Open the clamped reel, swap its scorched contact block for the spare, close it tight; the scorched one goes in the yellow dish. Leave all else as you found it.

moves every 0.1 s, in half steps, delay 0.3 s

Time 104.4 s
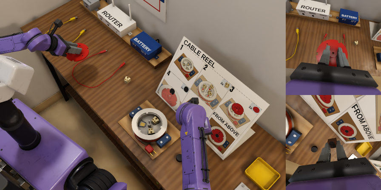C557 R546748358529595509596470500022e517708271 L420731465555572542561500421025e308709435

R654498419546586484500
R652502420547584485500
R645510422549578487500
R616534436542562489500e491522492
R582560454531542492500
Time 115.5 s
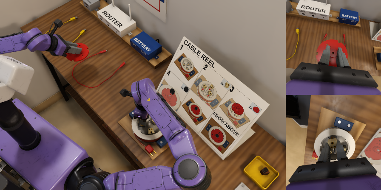C557 R489758387496600501536500593023e523694309 L420731465555572542561500421025e308709435

R497524500502500501500
R497518500
R500512500
hold
R503504500
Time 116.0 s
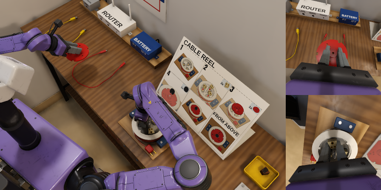C557 R489763387495600502536500593023e524696309 L420731465555572542561500421025e308709435

R504502498
R504502498
R505502497
R505504497
R504504498498500496500
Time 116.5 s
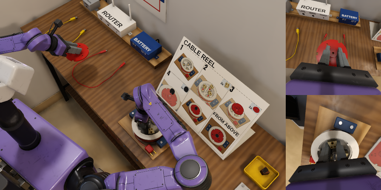C557 R489765387494600503536500593023e524697309 L420731465555572542561500421025e308709435

R500506500497500492500
R499506502495500490500
R499506502497500492500
R499504502497500495500
hold
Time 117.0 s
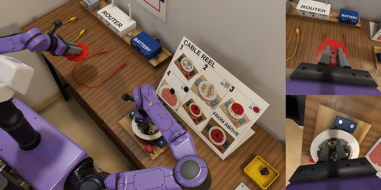C557 R490765387496600502536500593023e524697309 L420731465555572542561500421025e308709435

hold
R500504500500500500500
hold
hold
R500504500500500500510 L512502489500502500500
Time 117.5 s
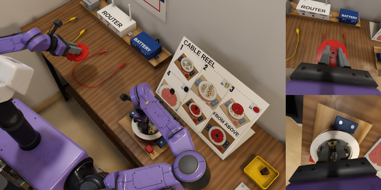C557 R490766387500600500536500593023e524695312 L420731465555572542561500421025e308709435

R500500500 L527504475499506502500
R500478500 L550508448499512502500
R498452499 L571512427497516503500
R498424499 L590516406497522503500
R505412494500496500504 L600518396497524503500
R530424468500484500500 L606520390499526502500
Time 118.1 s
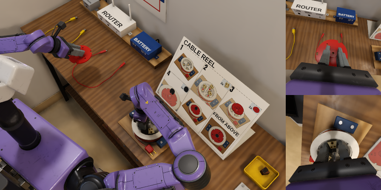C557 R490765387500600500536500593033e524695312 L425732460556573540558500419025e310705436

R558448436500470500504 L607520386499528502500
R587474406499456502500 L608520385499528502500
R601490389499448502504 L609518383497528500500
R608498382499444502500 L611518384498528499500
R606502380500444500503 L610520386498528499500
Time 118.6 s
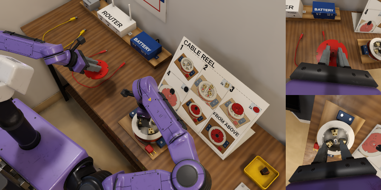C557 R495751381500600500527499596041e522691304 L445736440559575530544501410025e328687442

R600514385498446499500 L607520386498526499500
R590528396498450499500 L607518386500526497500
R567552423497464500500 L610518386498526496500
R542572452497476500500 L610518386500528494500
R520578477 L608518387500528494500
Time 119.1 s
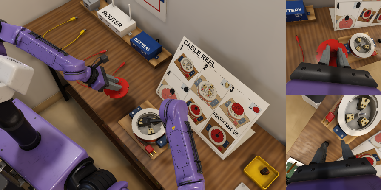C557 R516750358500600501489499599048e519704276 L467740417563575518527501404025e356677444

R508570491 L606518390500526494500
R503546497 L596520398500524494500
R500524500 L583526413500520494500
R500510500 L555534442500514494500
L529538470
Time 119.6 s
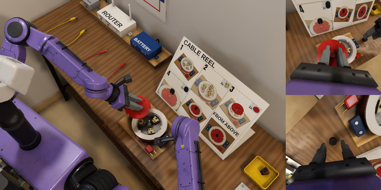C557 R524764350499600500476500597048e515718267 L488744394567574506509500400025e384677438

L511538491
L501536498
L500536500
L500536500
L500528500
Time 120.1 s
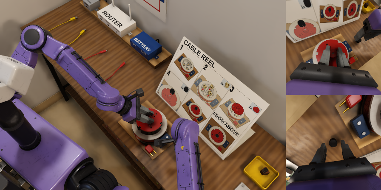C557 R524766350499600500476500597048e515718267 L498751385569572501501500400025e397683433

hold
hold
hold
hold
hold
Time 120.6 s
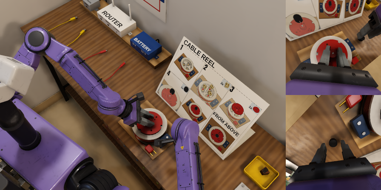C557 R524766350499600500476500597048e515718267 L498757385569572501501500400025e399686434

hold
R498512499 L499500502
R498526499 L499502502
R498536499 L499504502
R500534500 L500506500
R500524500 L500506500
L498508499
R500506500 L498508499
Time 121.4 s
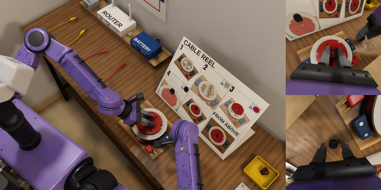C557 R523769350499600500476500597048e515719266 L497757385569572501501500400025e399686434

L498508499
L500506500
hold
R499500502501500498460
R499500502500500500460
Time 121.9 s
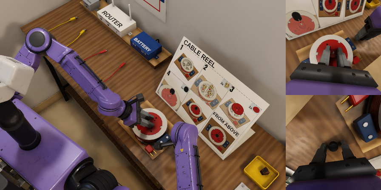C557 R524772350499600500476500597048e515720266 L497758384569572501501500400025e400687434

R500500500500500500460
R500500500500500500490
R500500500500500500490
R500500500500500500490
hold
